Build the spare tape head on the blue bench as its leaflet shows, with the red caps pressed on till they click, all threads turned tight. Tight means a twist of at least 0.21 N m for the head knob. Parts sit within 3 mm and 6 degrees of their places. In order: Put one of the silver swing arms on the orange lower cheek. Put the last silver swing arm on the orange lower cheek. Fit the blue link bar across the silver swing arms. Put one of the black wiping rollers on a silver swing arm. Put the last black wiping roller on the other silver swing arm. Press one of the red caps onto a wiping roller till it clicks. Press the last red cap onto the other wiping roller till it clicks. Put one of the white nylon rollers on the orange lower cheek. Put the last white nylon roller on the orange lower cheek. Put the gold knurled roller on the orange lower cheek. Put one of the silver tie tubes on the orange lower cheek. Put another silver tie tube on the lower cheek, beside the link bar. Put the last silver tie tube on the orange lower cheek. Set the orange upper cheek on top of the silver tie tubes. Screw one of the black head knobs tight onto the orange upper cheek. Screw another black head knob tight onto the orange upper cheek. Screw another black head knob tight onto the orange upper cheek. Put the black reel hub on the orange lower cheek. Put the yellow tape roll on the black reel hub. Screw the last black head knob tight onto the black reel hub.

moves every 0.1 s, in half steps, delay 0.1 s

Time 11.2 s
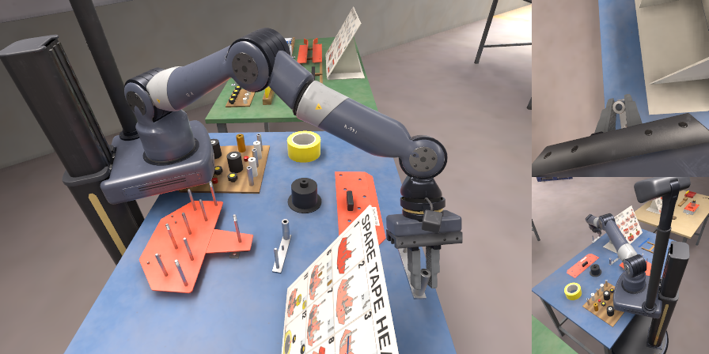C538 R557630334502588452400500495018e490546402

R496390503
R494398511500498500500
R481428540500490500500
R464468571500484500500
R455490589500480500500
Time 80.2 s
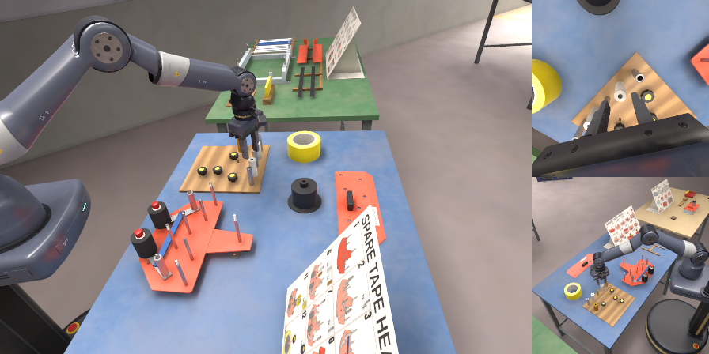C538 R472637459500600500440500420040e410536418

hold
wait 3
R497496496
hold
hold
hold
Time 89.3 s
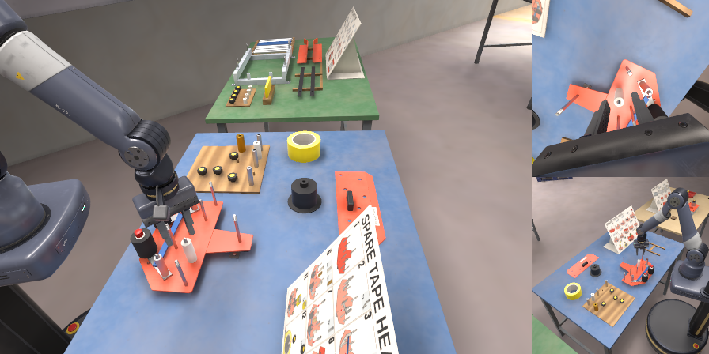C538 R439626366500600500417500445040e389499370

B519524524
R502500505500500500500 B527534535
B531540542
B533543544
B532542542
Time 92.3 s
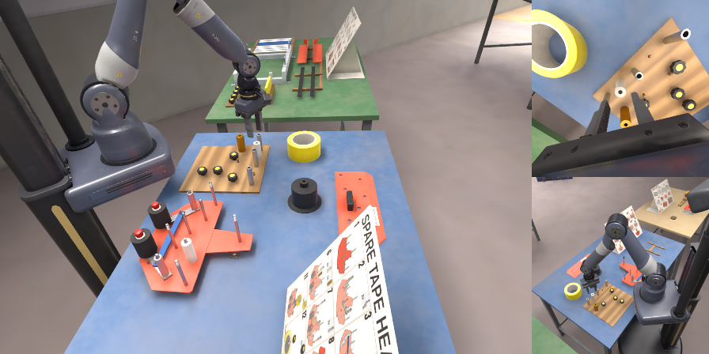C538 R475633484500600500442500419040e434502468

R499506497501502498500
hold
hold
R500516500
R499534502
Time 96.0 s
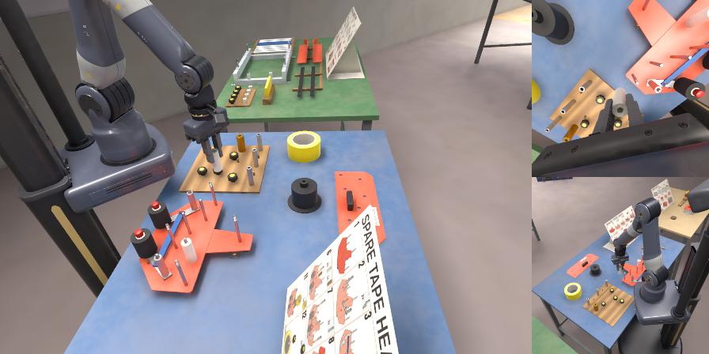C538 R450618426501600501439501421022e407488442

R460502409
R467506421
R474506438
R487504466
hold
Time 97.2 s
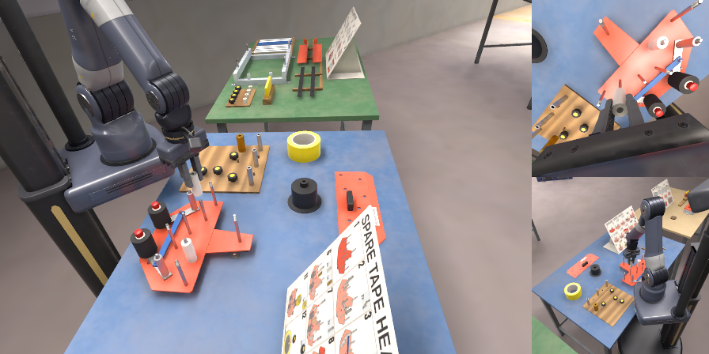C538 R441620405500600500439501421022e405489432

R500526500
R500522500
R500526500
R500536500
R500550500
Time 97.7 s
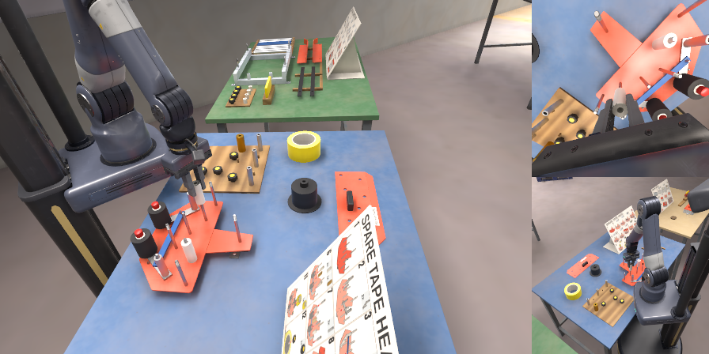C538 R442627405500600500439501421022e412492427

R500558500
R500556500
R500546500
R500530500
R500516500
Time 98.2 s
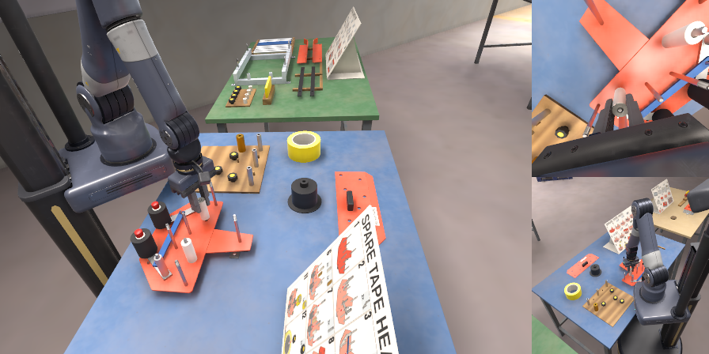C538 R442641405500600500439500421022e424501418

hold
hold
R500500500500500500510
hold
hold
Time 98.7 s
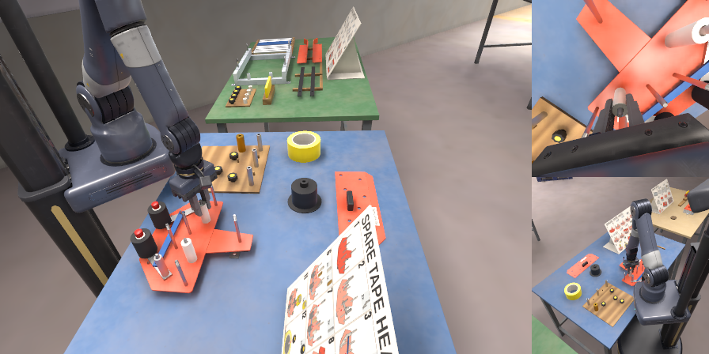C538 R442643405500600500439500421026e425502417

R499500502
R499494502
R500470500
R499440502
R501418507
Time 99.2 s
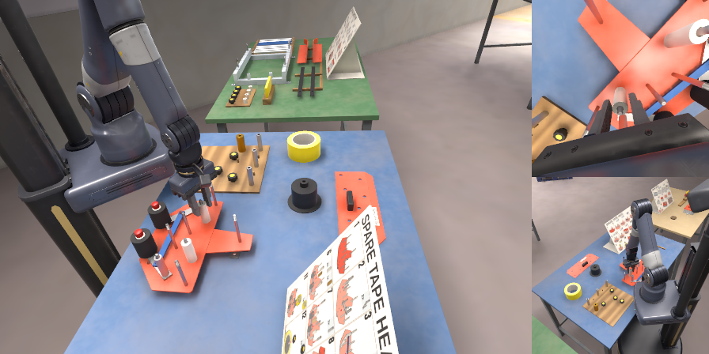C538 R442641405500600500439500421032e423501418

R503416520500500500511
R509442550
R515474583
R518494598
R520502599
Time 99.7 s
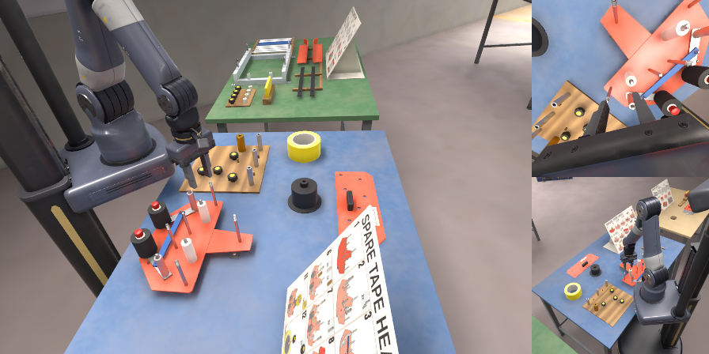C538 R444624415501600500439500421043e410490434

R521506602
R521508602
R519512601
R518516598
R520516599
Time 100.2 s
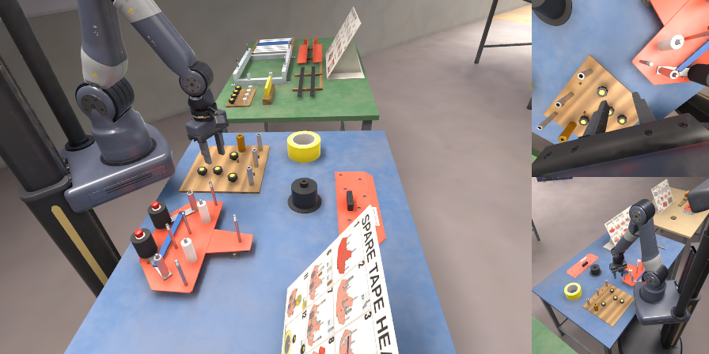C538 R449625442500600499439500421043e413490446

R521516602
R519518601
R520518599
R521516602
R519516601
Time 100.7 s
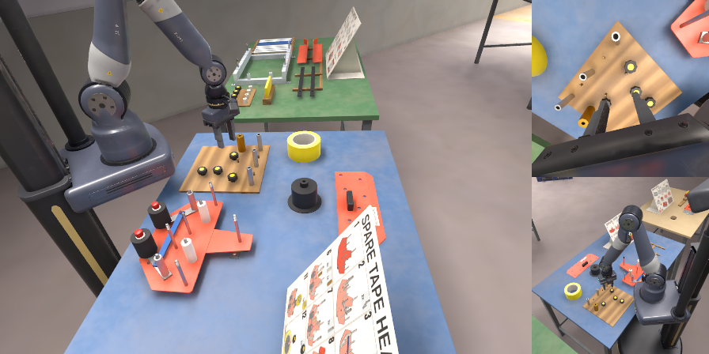C538 R454630469500600499439500421043e421494460

R518518598502500501500
R518518594
R516522576
R509524555
R506516528
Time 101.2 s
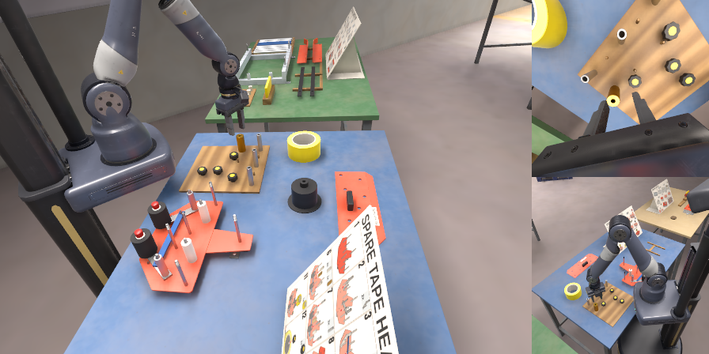C538 R459634494500600499439499421043e426500475

hold
hold
hold
R498516499
R499534497
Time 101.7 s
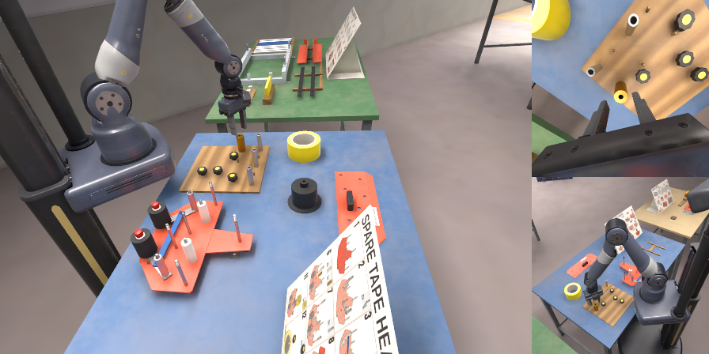C538 R460637498500600500439500421043e428502478

R501542498
R501540498
R498532499
R498522499
R498512499
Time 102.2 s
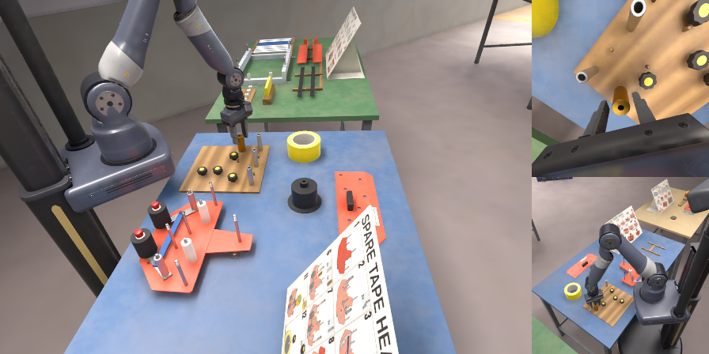C538 R460647498500600500439500421043e435508482

hold
hold
R501498498500500500460
R501498498500500500460
R498498499500500500460
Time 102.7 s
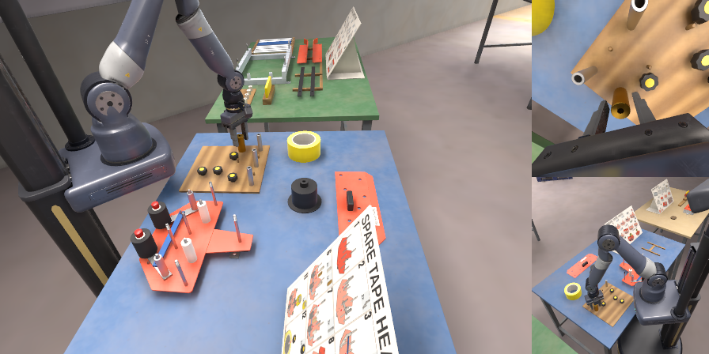C538 R460648498500600500439500421041e436510483

hold
hold
hold
hold
hold
R499466497
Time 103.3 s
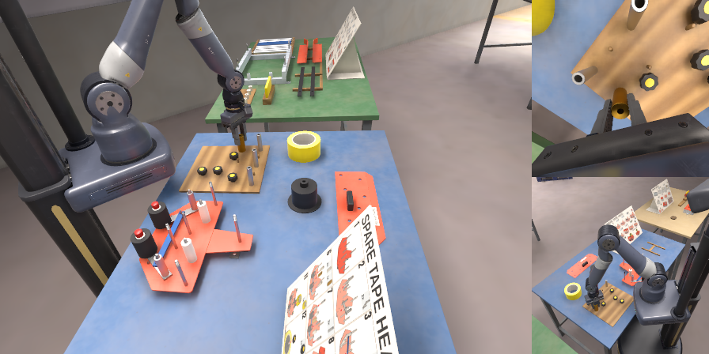C538 R460648498500600500439500421027e436509483

R498436490
R489432460
R481442429
R476456410
R473468402500500500500
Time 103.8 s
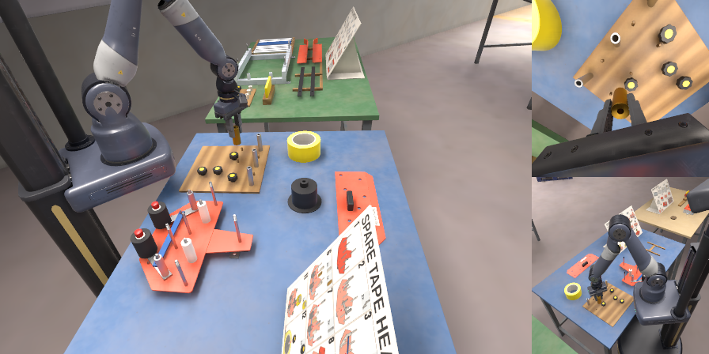C538 R457634487500600500439500421027e427499473

R473472397
R475472398
R473472397
R473472397
R472472399
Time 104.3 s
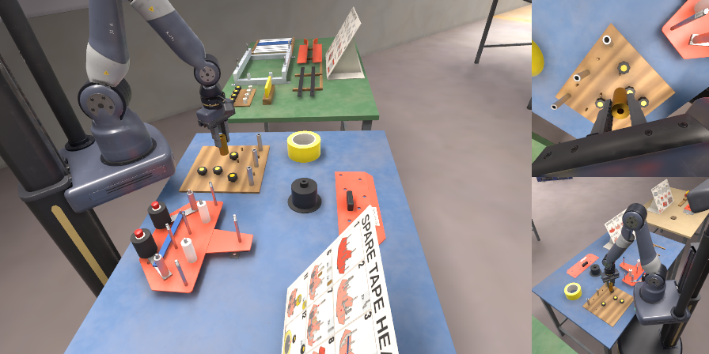C538 R450626460500600501439501421027e416491456

R473472402
R474472400
R475474398
R474476396
R473482397
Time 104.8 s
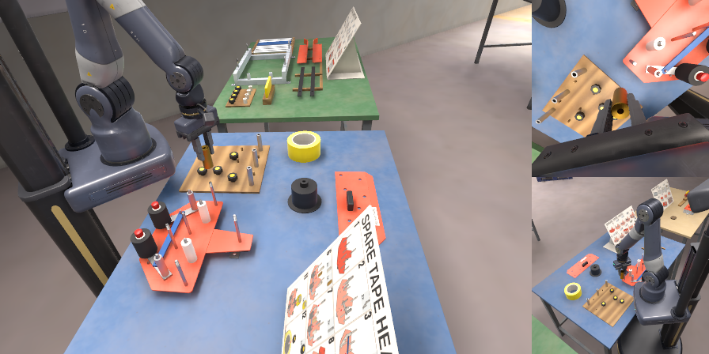C538 R443619433500600501439501421027e404487444

R475490398
R474498396
R475502394
R475504398
R478504414
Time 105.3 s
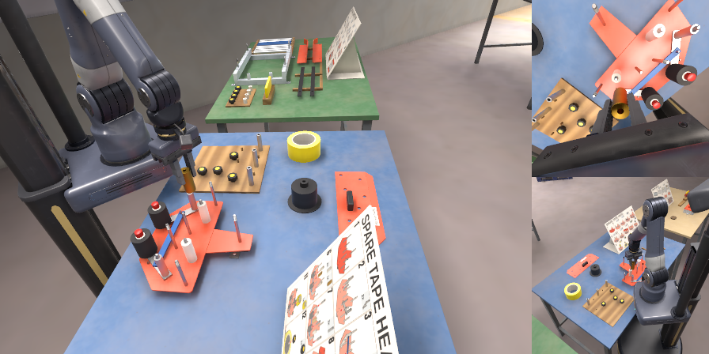C538 R436618405500600501439501421027e401488435

R484502432
R492500464
R498500487
hold
hold
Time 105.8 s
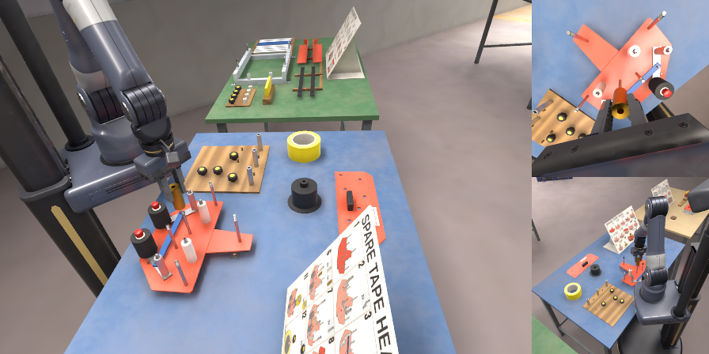C538 R433619393500600500439500421027e402489427

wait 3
R501498503
hold
hold
R500498500
hold
R500506500
R500522500
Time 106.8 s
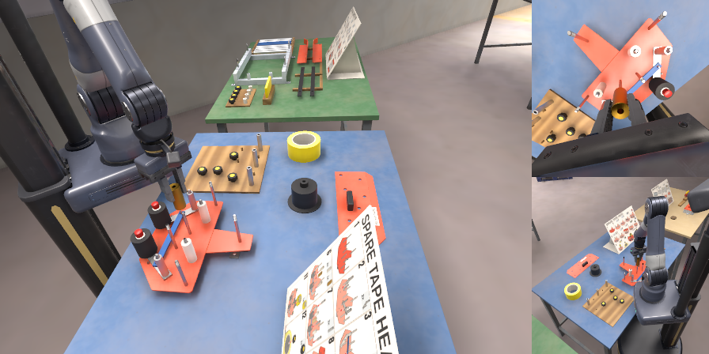C538 R433619393500600500439500421027e402489427

R500528500
R500524500
R499520502
R499524502
R499536502
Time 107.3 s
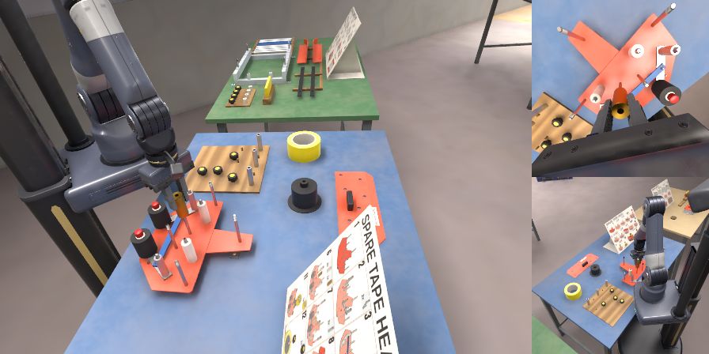C538 R433626393500600500439500421027e407492422

R500548500
R500556500
R499556502
R501542503
R501526503
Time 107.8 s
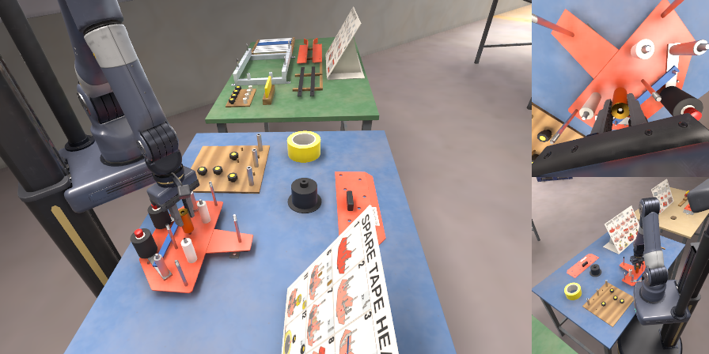C538 R433641393500600500439500421027e416500412

R500514500
hold
hold
hold
R499500502500500500510
R499500502500500500509
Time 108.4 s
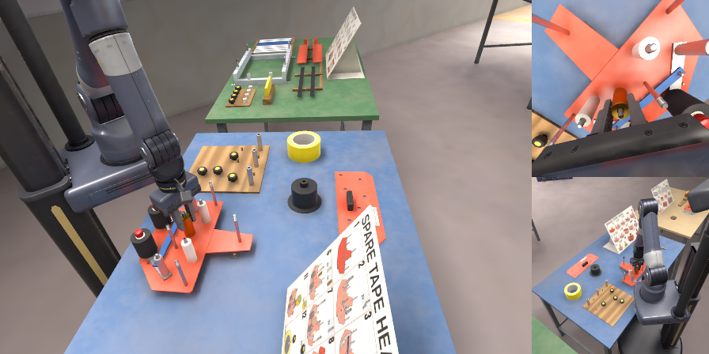C538 R433644393500600500439500421026e419503409

hold
hold
R500482500
R500452500
R502424505
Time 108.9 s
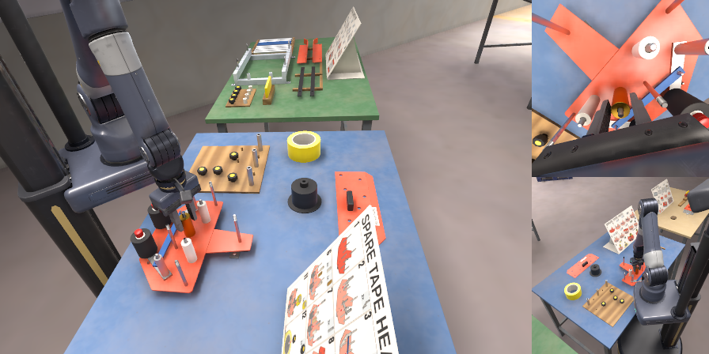C538 R433642393500600500439500421035e418502410

R509410514
R524426536500500500496
R544464562
R559490581
R564498589
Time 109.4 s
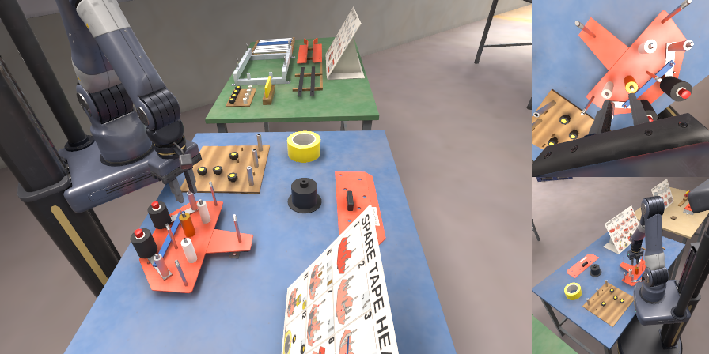C538 R438624401500600500439500421031e408491427

R564500589
R564502589
R564508589
R562518588
R561528585
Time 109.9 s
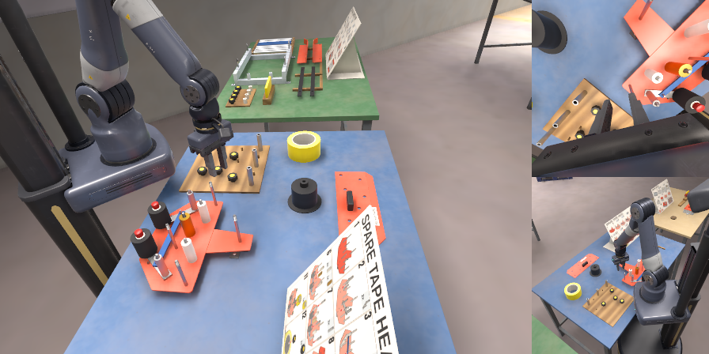C538 R455624424500600500439499421031e416492438

R560534582
R553538571
R541540556
R525532534
hold
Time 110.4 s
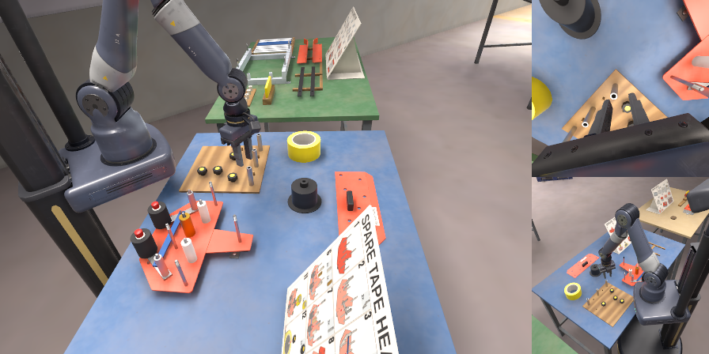C538 R470633444500600500439499421031e432499447

hold
R500500500
hold
R500510500
R498526499
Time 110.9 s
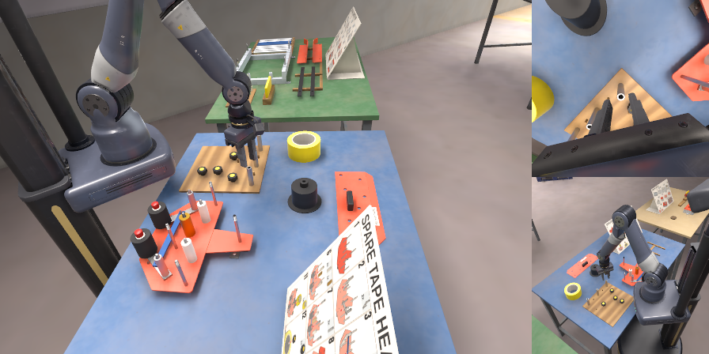C538 R471636446500600500439500421031e434501447

R498538499
R498542499
R498538499
R500528500
R500516500
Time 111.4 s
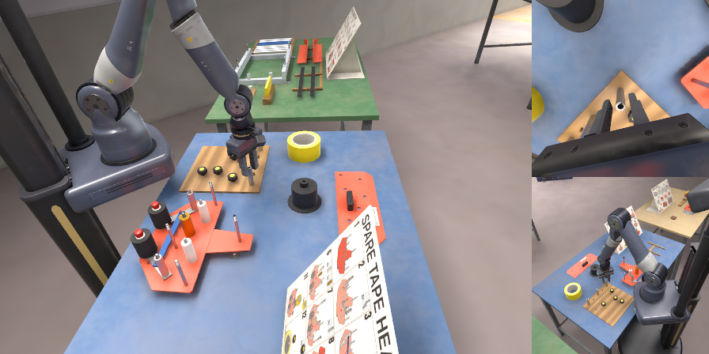C538 R471645446500600500439500421031e442507447

hold
hold
R498498499500500500469
hold
R500500500
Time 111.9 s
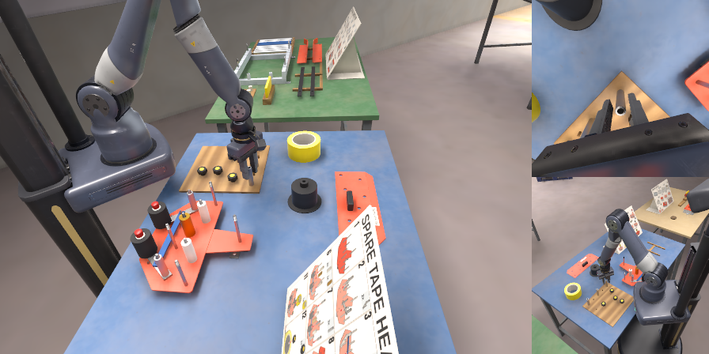C538 R471647446500600500439500421025e444508447

hold
hold
hold
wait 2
R498466499
R497436494
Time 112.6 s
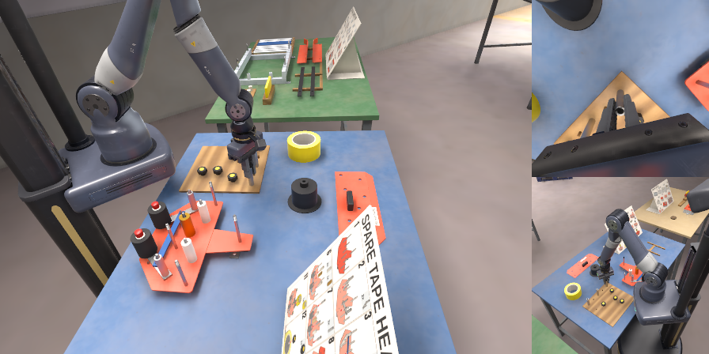C538 R471647446500600500439500421014e444508447

R486430467
R475442437
R469456413
R466470402
R464478401
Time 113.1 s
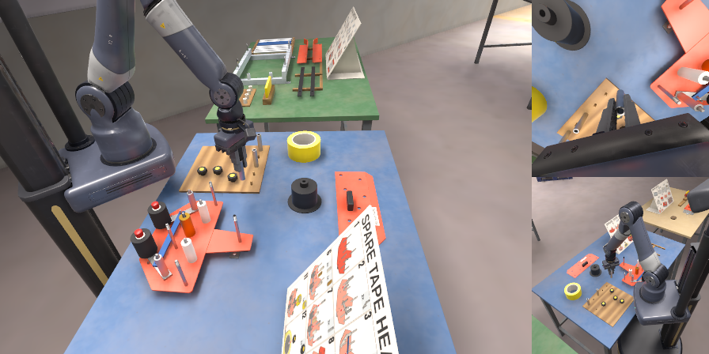C538 R466631431500600501439501421014e428498441

R463478399
R463478399
R462478401
R463478399
R466478398
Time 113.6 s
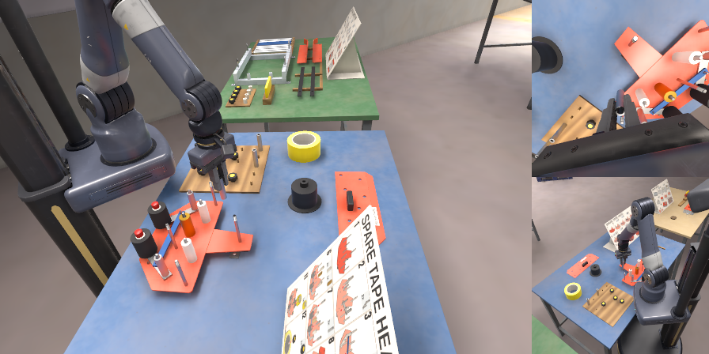C538 R456625404500600501439501421014e418495429

R464478401
R464478401
R463478399
R463480399
R465482400
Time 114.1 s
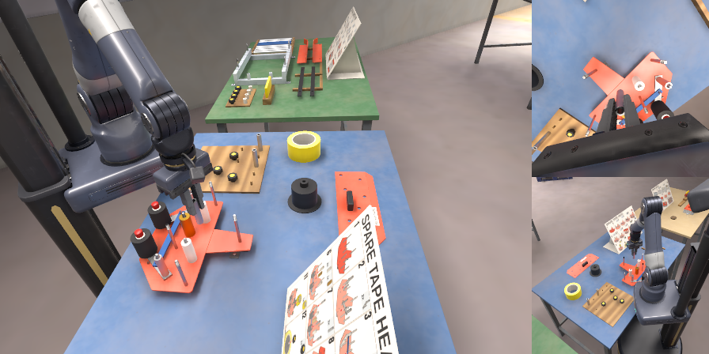C538 R446619377501600501439501421014e411495418

R466484402
R472490417
R478494436
R488498467
hold
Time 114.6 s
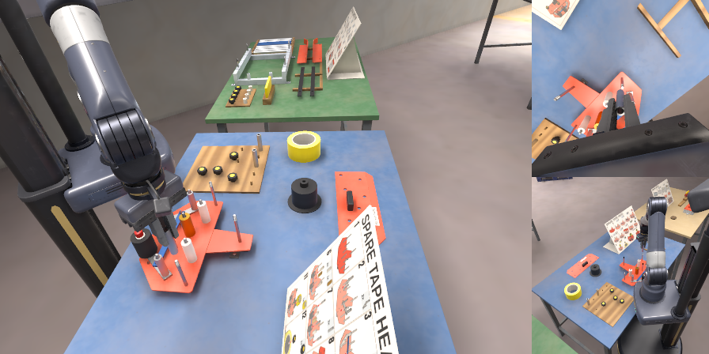C538 R439616354500600501439501421014e407499408

hold
hold
R500498500
hold
R499506502
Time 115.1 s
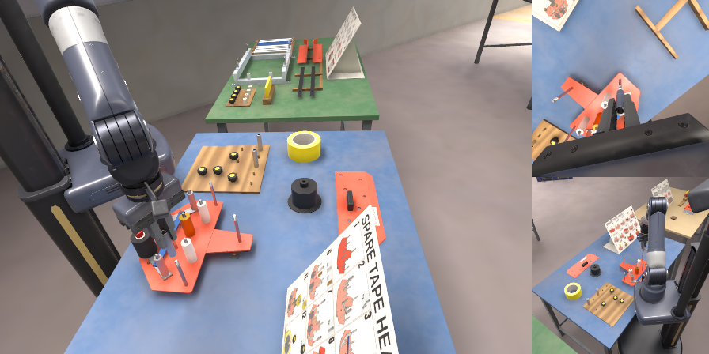C538 R439616354500600500439500421014e407499407

R501520503
R501526503
R501524503
R501518503
R500516500
